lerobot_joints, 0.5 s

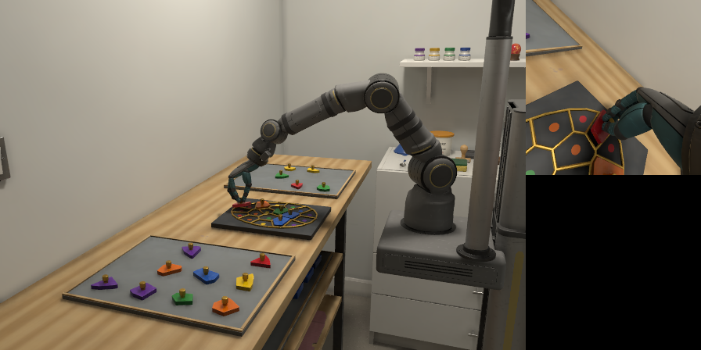R joints -29 28 -23 92 34 32 -17, 573 141 56, -9 17 -98, 99 14 -7, 2, tips 13 31 104, 20 43 105, 5 49 105. Torso joints 526. Base. Camera 29 1360 512, 35 -90 -28, -93 -36 -2
{"j1.pos": -29.1, "j2.pos": 27.9, "j3.pos": -23.4, "j4.pos": 92.0, "j5.pos": 33.9, "j6.pos": 31.9, "j7.pos": -16.9, "grip.pos": 3, "thumb_x.pos": 12.9, "thumb_y.pos": 31.1, "thumb_z.pos": 103.9, "index_x.pos": 19.8, "index_y.pos": 42.7, "index_z.pos": 105.1, "middle_x.pos": 5.5, "middle_y.pos": 49.4, "middle_z.pos": 105.5, "t1.pos": 526.0, "forward.pos": 0.0, "left.pos": 0.0, "turn_left.pos": 0.0}

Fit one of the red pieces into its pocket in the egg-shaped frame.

{"j1.pos": -27.9, "j2.pos": 27.3, "j3.pos": -21.7, "j4.pos": 94.2, "j5.pos": 35.6, "j6.pos": 29.3, "j7.pos": -19.8, "grip.pos": 0, "thumb_x.pos": 13.7, "thumb_y.pos": 41.1, "thumb_z.pos": 101.2, "index_x.pos": 18.9, "index_y.pos": 40.0, "index_z.pos": 104.0, "middle_x.pos": 5.3, "middle_y.pos": 41.5, "middle_z.pos": 102.4, "t1.pos": 526.0, "forward.pos": 0.0, "left.pos": 0.0, "turn_left.pos": 0.0}
